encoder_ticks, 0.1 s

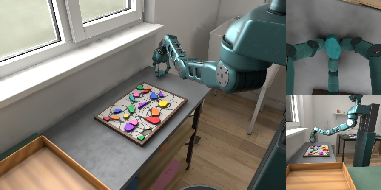R joints 40 59 44 15 -66 156, 587 -390 797, 0 0 -100, -95 30 0, 30, tips 0 -24 151, 20 11 152, -20 11 151. Torso joints 514. Base. Camera -17 576 1447, 49 -65 -58, -80 -60 -1
2503,2718,2550,2224,1298,3825,30,0,-24,151,20,11,152,-20,11,151,514,0,0,2048

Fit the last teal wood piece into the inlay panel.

2503,2719,2549,2224,1299,3824,29,0,-21,153,19,11,152,-20,12,152,514,0,0,2048
